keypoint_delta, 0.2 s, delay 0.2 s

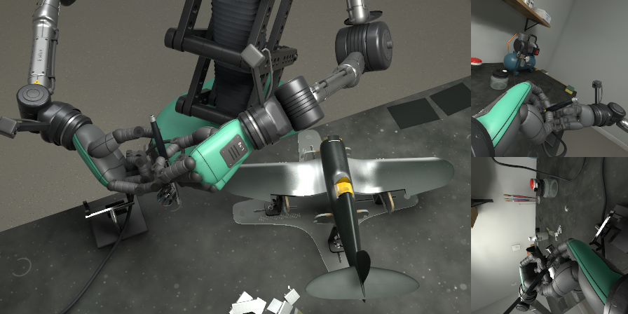R -115 573 385, 95 -31 -5, 18 68 -71, 39, tips 15 9 125, 15 81 126, 6 43 72, -10 41 64, -21 39 57. L -113 575 386, -86 47 19, 30 16 94, 0, tips 16 -36 106, 19 -55 108, 6 -45 63, -10 -43 56, -22 -42 51. Camera 748, 0 83 56, 100 0 0

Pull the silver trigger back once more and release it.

R490510499498494506502500500t500501500i499503500m500500502r500500501l500500502 L501498501499500500499500500t505480487i505519485m500501500r500500500l501500500
